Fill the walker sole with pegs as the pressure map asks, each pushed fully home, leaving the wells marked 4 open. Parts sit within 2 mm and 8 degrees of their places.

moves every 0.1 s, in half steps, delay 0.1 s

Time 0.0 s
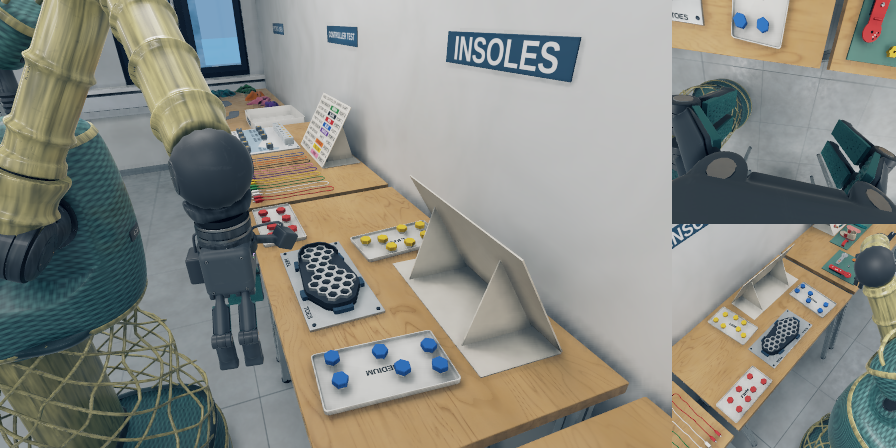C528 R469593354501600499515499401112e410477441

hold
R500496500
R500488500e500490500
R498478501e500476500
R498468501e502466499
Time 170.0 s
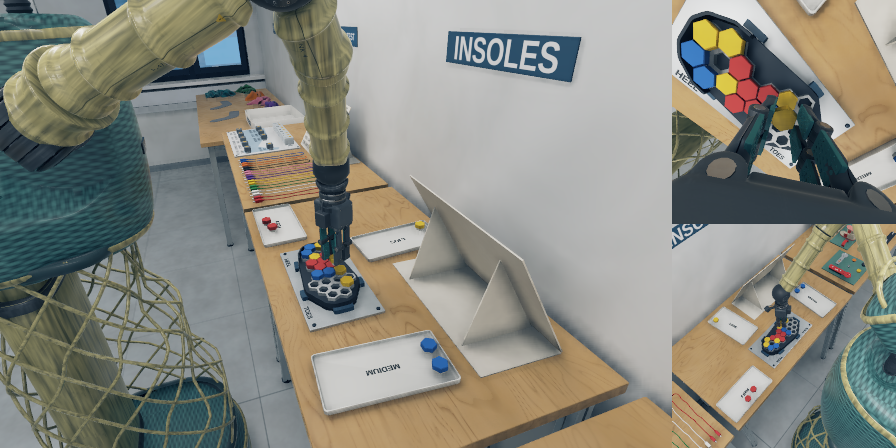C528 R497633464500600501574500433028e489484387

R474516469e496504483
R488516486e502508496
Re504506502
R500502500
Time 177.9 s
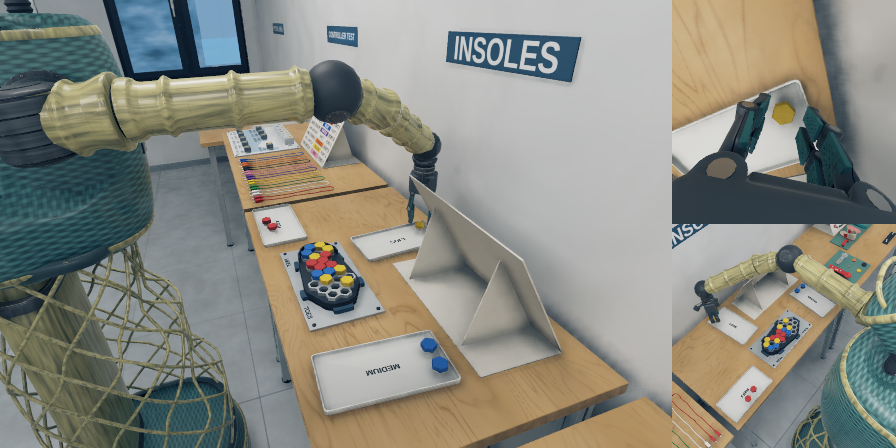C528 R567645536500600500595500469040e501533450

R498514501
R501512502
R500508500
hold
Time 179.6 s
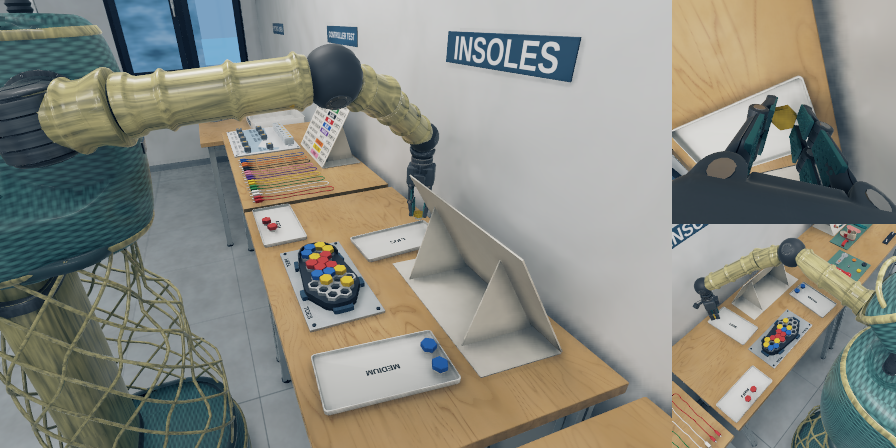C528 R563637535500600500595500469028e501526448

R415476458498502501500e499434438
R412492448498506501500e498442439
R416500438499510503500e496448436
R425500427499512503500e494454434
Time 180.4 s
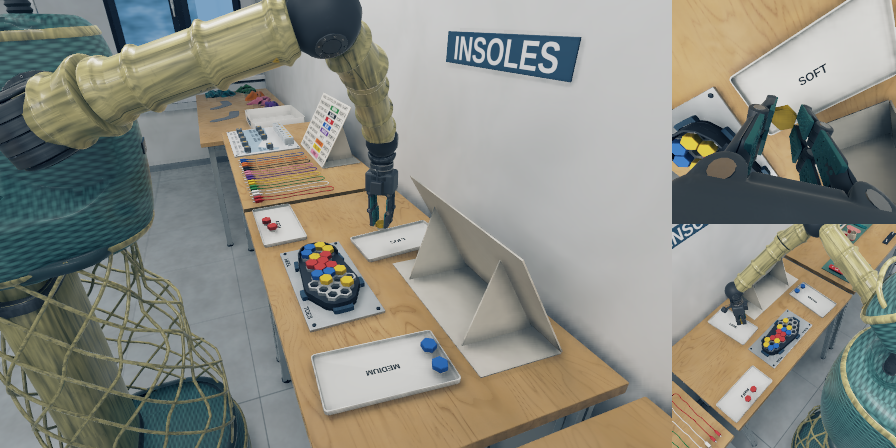C528 R531632507501600501590500457028e500501420

R446500411498514501500e484468433
R446500411498514501500e482470430
R445500410498514501500
R446500408498514501500
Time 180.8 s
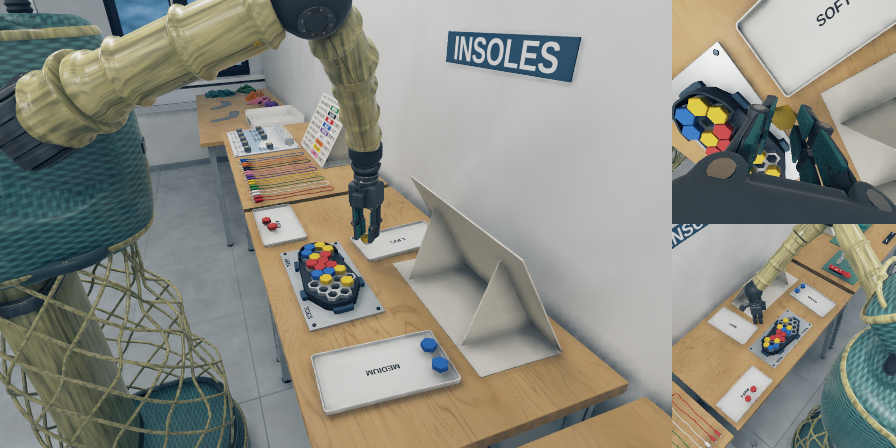C528 R519632487501600500585499448028e496493404

R445500410498514501500e476476427
R446500411499512503500
R448504412499512503500
R450504418498514501500e473486438
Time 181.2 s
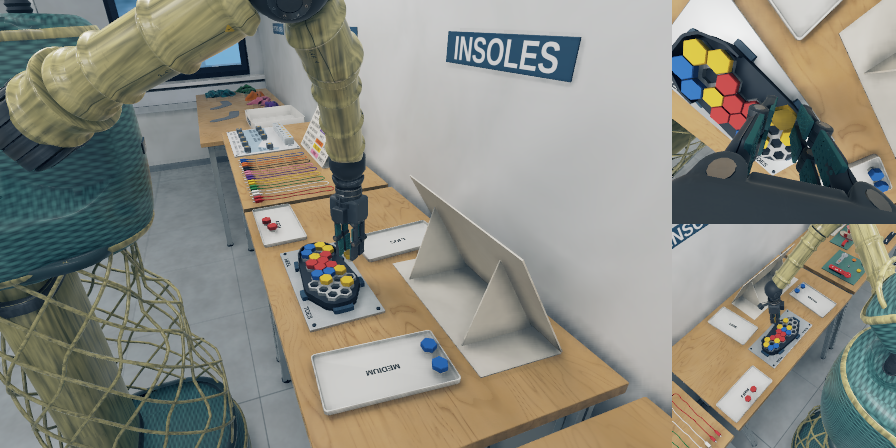C528 R507632467500600501580500439028e490487389

R457508432497512499500e479492447
R467512447498508501500
R483514471500506500500
R492516488
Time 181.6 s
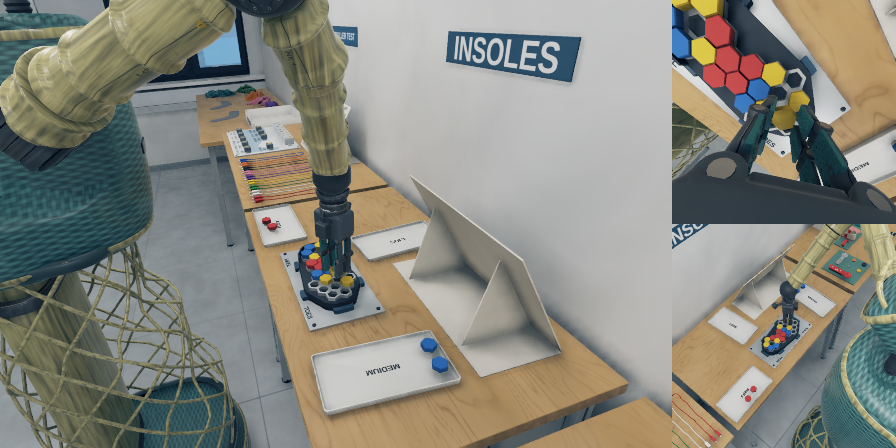C528 R498634453500600500575500433028e486485377

R498510497
hold
hold
hold
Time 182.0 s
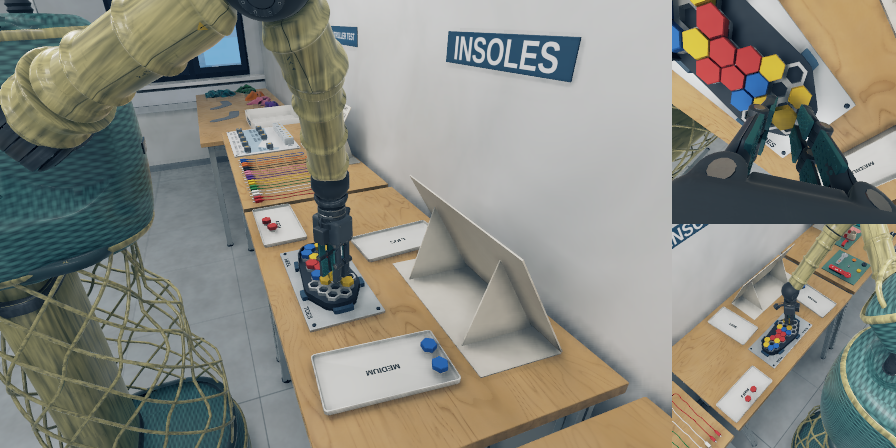C528 R498636452500600500574500433028e486486376

hold
hold
hold
R499498503
hold
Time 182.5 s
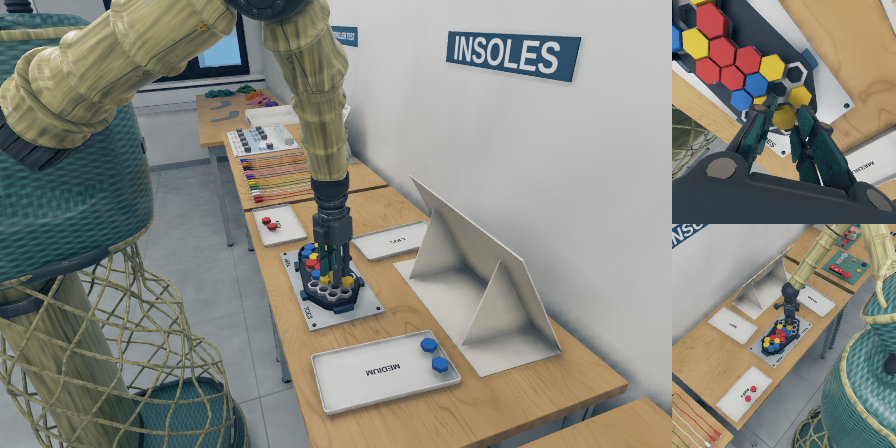C528 R498636452500600500574500433028e486486376

hold
hold
R498508501
R497518499
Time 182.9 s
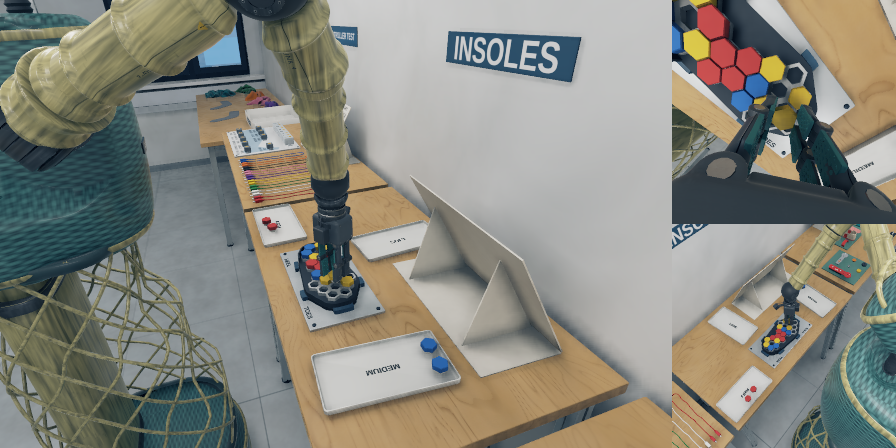C528 R498636453500600500574500433028e486486376

R500520500
R500516500
R500512500
R498508501
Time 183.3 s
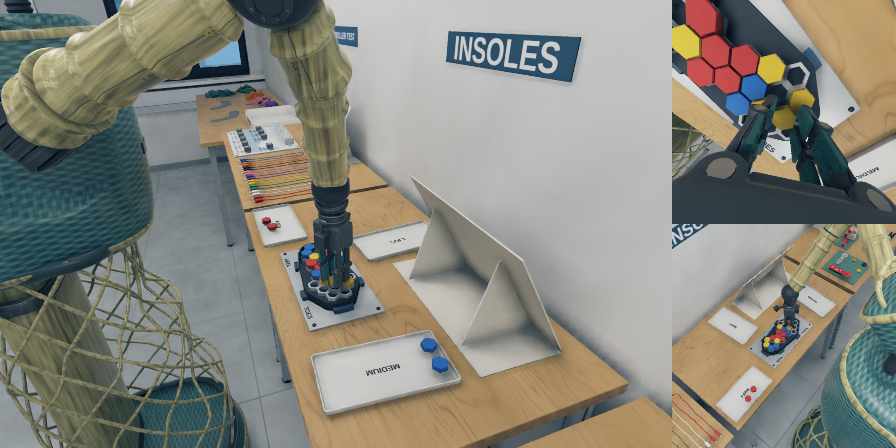C528 R498640453500600500574500433028e487488378

R498504501
R498504501500500500510
R498502501500500500508
hold
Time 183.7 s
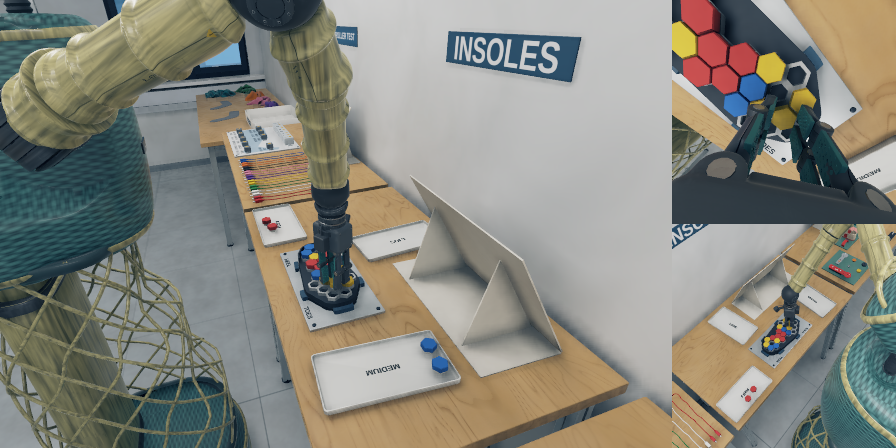C528 R498641453500600500574500433036e488489379

R500500500
hold
R500494500
R498488501
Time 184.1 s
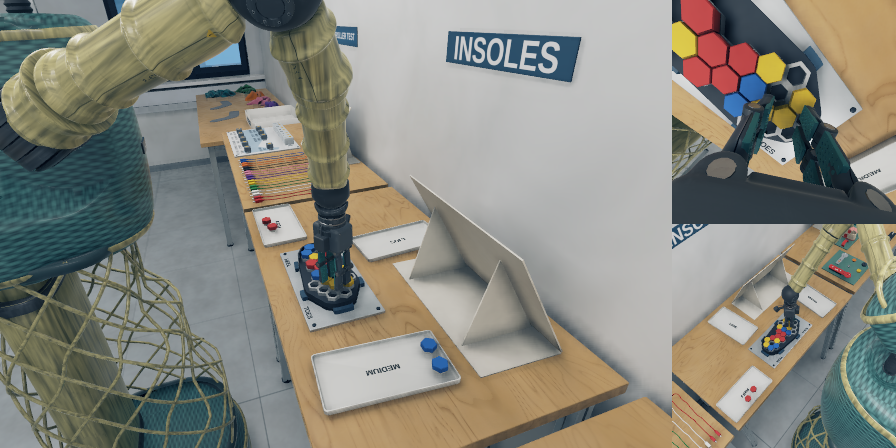C528 R498641452500600500574500433037e488489379

R499490503500500500476
Re499502496
hold
hold
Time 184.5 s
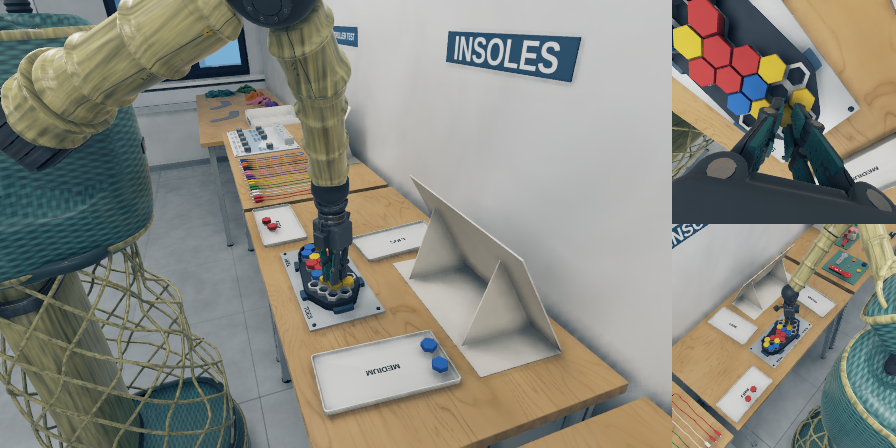C528 R498640453500600500574500433013e487488378

R500502500
R498508501
R498512501
R500512500
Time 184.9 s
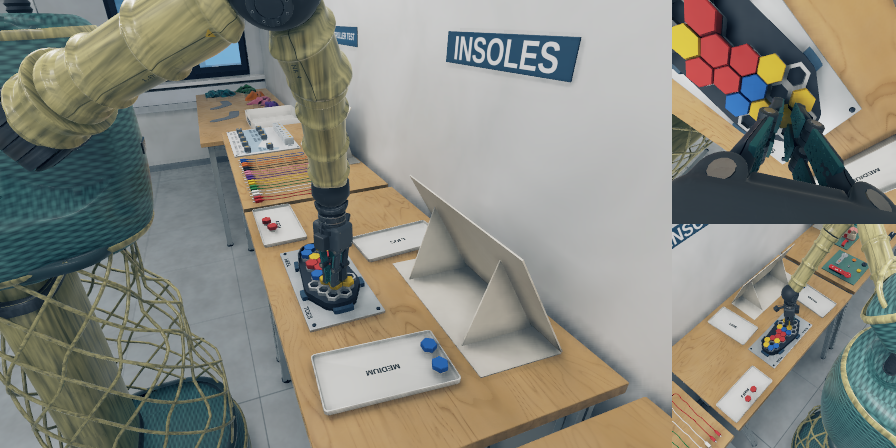C528 R498641453500600500574500433013e488489378

R500508500
hold
hold
R499496498
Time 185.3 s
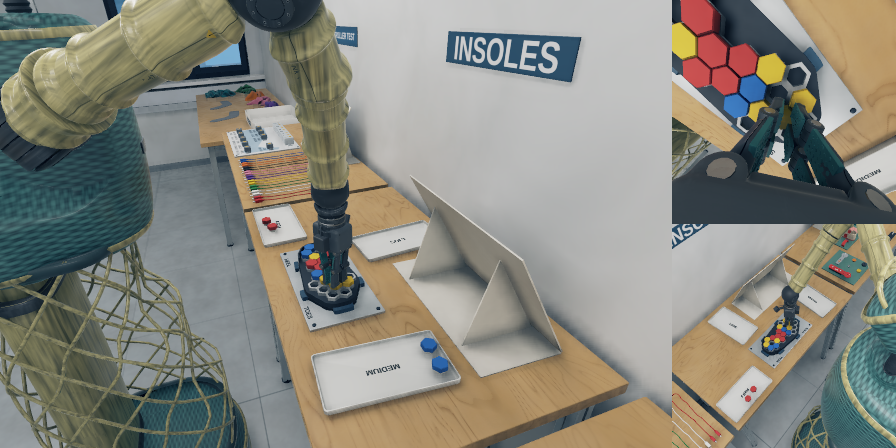C528 R498641453501600500574500433012e488489379

R504484495
R521472477498492501500e481488465
R538470456498484501535e473492441
R553480436501474502500e469500432
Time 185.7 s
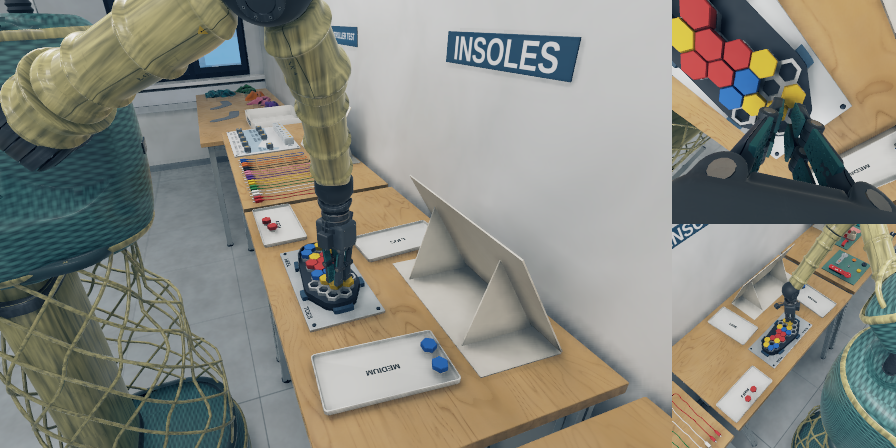C528 R501637449500600500577500436013e486488375

R564490426501468502500e471510431
R566496422500464500500e472518432
R567498424500464500500e473522438
R566500422499464498500e475526445
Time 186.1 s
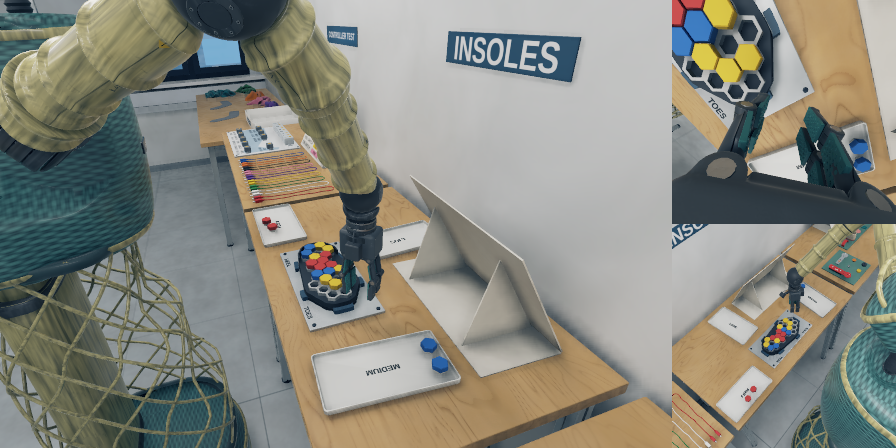C528 R515635433500600501590501457048e479490360

R566500422499464498500e477524451
R564500423500470500500e480526456
R565500425500476500500e482528459
R566502422497486499500e485528467
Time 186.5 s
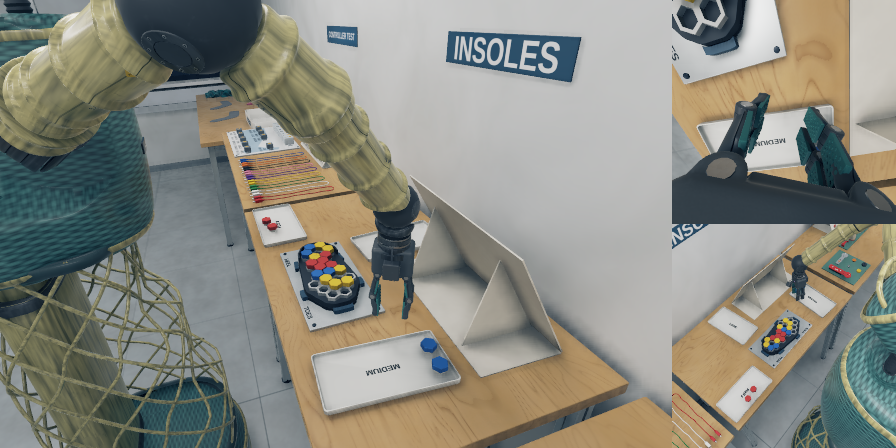C528 R530635415499600501598501480048e474496348

R565504425499494498500e491528475
R563510429e495528482
R558518435e499526488
R543532450e509530499
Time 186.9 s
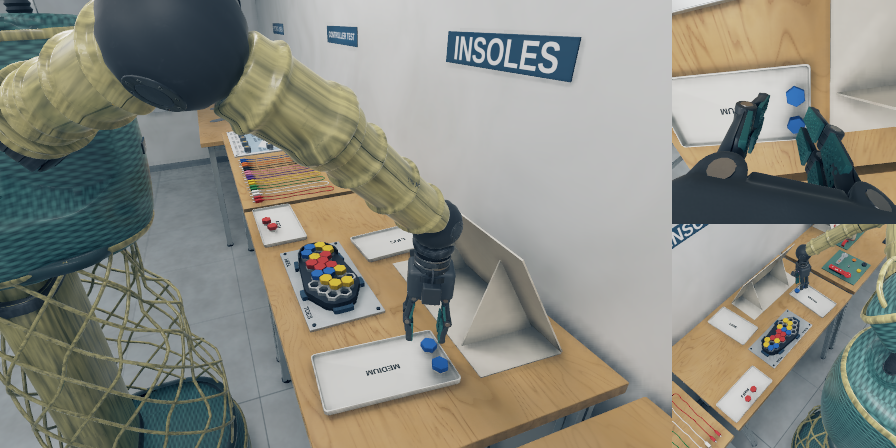C528 R545637399500600501599500485048e471502342

R527536468e513526506
R510532486e513520508
R502520499
R499508503
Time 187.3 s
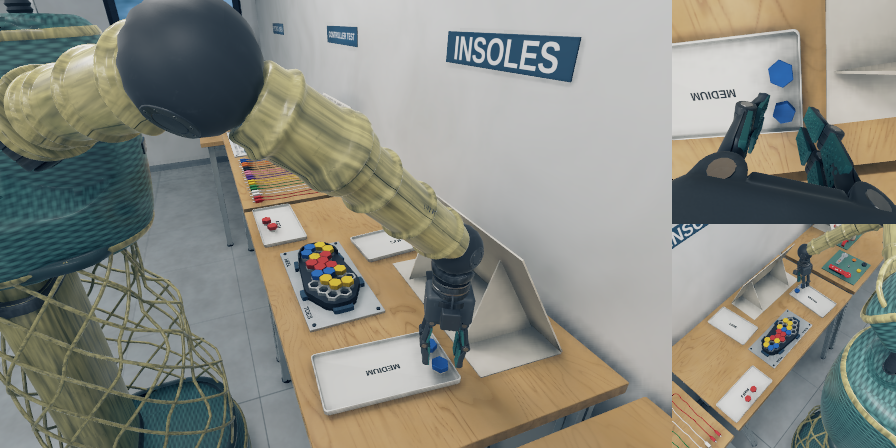C528 R550644392500600501599500485048e473508342

hold
hold
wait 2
R498506501500498500492
R498512501
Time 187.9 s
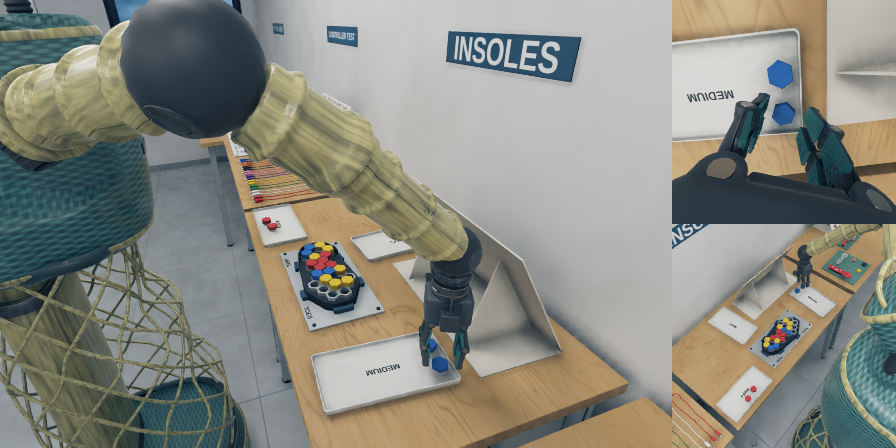C528 R550645392500600500599500485048e474508342

R498516501
R498512501
R498506501
R498502501
